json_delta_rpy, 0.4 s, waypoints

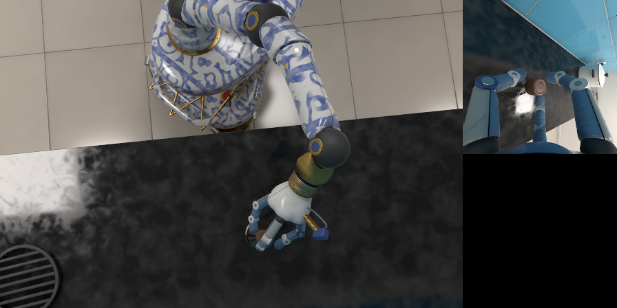R 408 520 238, 81 9 -59, 37 -85 38, 42, tips 0 -34 146, 17 10 147, -29 17 147. Camera 406 438 1293, -9 -8 -99, -63 77 -1

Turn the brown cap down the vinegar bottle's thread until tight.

{"arm": {"position": {"x": -0.3, "y": -0.7, "z": 5.5}, "rotation": {"roll": -1.0, "pitch": 0.5, "yaw": 24.9}, "index": {"index_x": -0.5, "index_y": -0.5, "index_z": -0.4}, "middle": {"middle_x": 0.1, "middle_y": -0.3, "middle_z": 0.1}}}
